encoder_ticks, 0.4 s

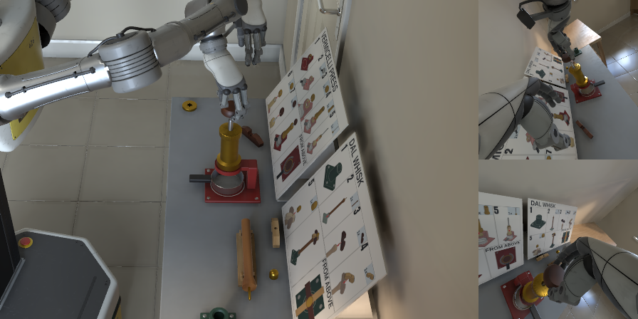R joints 114 22 -91 74 -92 99 -59, 611 64 268, 0 3 -100, 64 -77 -2, 43, tips 14 20 134, 26 80 135, 7 79 135, -11 47 60. L joints 103 86 -95 111 123 -48 -23, 606 298 273, 0 0 -100, -50 87 0, 68, tips 12 -9 134, 25 -93 135, 6 -93 135, -11 -44 71. Torso joints 678. Camera 817 -1324 1397, -9 73 -68, 98 17 5
3349,2300,1008,2891,997,3169,1374,43,14,20,134,26,80,135,7,79,135,-11,47,60,3215,3024,969,3316,3448,1500,1782,68,12,-9,134,25,-93,135,6,-93,135,-11,-44,71,678

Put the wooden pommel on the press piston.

3348,2293,1001,2896,989,3170,1383,28,16,46,128,25,67,132,7,67,131,-11,47,60,3214,3024,969,3315,3449,1500,1781,68,12,-9,134,26,-93,135,6,-93,135,-11,-44,71,678
